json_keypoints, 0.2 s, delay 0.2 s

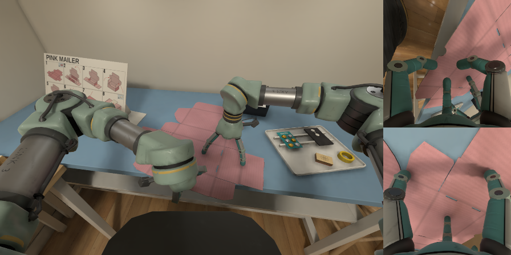R 509 -129 13, 0 0 -100, -93 36 0, 142, tips 0 -82 146, 72 42 146, -71 42 147. L 374 26 29, 40 -3 -92, 65 72 26, 41, tips 0 28 133, 25 -14 132, -25 -15 133. Base. Head 0 41. Camera 107 -1 477, 75 0 -66, 0 -100 0
{"right": {"points": [509.5, -129.7, 133.0, 585.0, -158.4, 12.8, 433.8, -100.2, 13.2], "thumb": [0.0, -82.2, 146.4], "index": [72.2, 41.7, 146.3], "middle": [-70.9, 42.0, 146.5]}, "left": {"points": [326.6, 28.7, 139.3, 393.9, 47.5, 37.2, 354.3, 3.8, 21.3], "thumb": [0.0, 28.4, 132.7], "index": [24.6, -14.4, 132.5], "middle": [-24.8, -14.7, 132.6]}, "base": [0.0, 0.0, 0.000], "head": [-0.001, 0.722]}

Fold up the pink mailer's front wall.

{"right": {"points": [509.0, -129.7, 120.0, 580.6, -157.5, -0.2, 436.6, -102.3, 0.2], "thumb": [0.0, -81.8, 146.7], "index": [68.2, 38.7, 148.3], "middle": [-71.9, 39.2, 147.0]}, "left": {"points": [315.4, 36.0, 102.1, 398.2, 45.4, 10.4, 360.4, 0.5, -7.7], "thumb": [0.0, 28.1, 132.7], "index": [24.9, -14.5, 132.6], "middle": [-25.0, -14.7, 132.7]}, "base": [0.1, 0.0, 0.000]}
